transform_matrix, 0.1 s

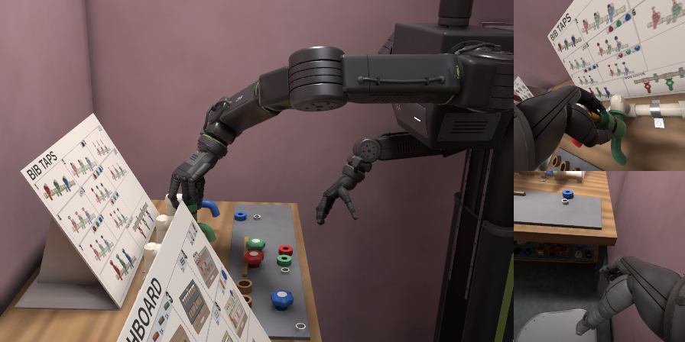R 207 -198 -25, -3 54 -84, 84 -44 -31, 81, tips 13 -10 103, 18 89 104, 3 90 105, -11 90 102, -24 88 86. L 599 40 126, 0 0 -100, -84 -54 0, 28, tips 12 -18 104, 20 -58 105, 5 -59 104, -8 -34 53, -18 -33 48. Camera 573 1100 570, -10 -94 -33, -99 10 3
right matrix: 0.543 0.840 -0.027 0.207 0.715 -0.444 0.540 -0.198 0.441 -0.313 -0.841 -0.025; gripper: 0.081; thumb: 0.013 -0.010 0.103; index: 0.018 0.089 0.104; middle: 0.003 0.090 0.105; ring: -0.011 0.090 0.102; little: -0.024 0.088 0.086
left matrix: 0.542 -0.840 0.002 0.599 -0.840 -0.542 0.000 0.040 0.002 -0.002 -1.000 0.126; gripper: 0.028; thumb: 0.012 -0.018 0.104; index: 0.020 -0.058 0.105; middle: 0.005 -0.059 0.104; ring: -0.008 -0.034 0.053; little: -0.018 -0.033 0.048

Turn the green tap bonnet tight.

right matrix: 0.543 0.840 -0.028 0.207 0.715 -0.444 0.539 -0.198 0.440 -0.313 -0.842 -0.025
left matrix: 0.408 -0.913 0.001 0.599 -0.913 -0.408 0.000 0.040 0.000 -0.001 -1.000 0.126; gripper: 0.013; thumb: 0.015 -0.047 0.095; index: 0.018 -0.042 0.100; middle: 0.005 -0.049 0.101; ring: -0.008 -0.034 0.051; little: -0.017 -0.033 0.046
